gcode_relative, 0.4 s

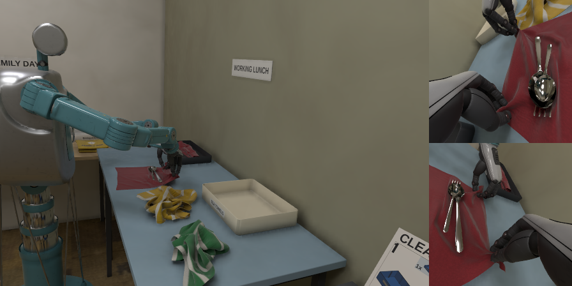R 560 -124 53, 0 0 -100, 71 71 0, 0, tips 13 39 126, 23 49 125, 6 52 127. L 572 87 13, 1 0 -100, -65 76 -1, 11, tips 16 -35 122, 20 -58 124, 4 -62 124. Base. Camera 165 -1489 551, 38 89 -24, 92 -38 5

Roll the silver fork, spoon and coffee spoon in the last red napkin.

T2 G91 G1 X0.0 Y-0.5 Z-0.3 A-0.2 B0.1 C0.0 S8.7
T2 M100 (thumb) 0.4 -7.0 -1.4
T2 M100 (index) 0.5 4.8 -1.6
T2 M100 (middle) 0.0 3.5 -0.2
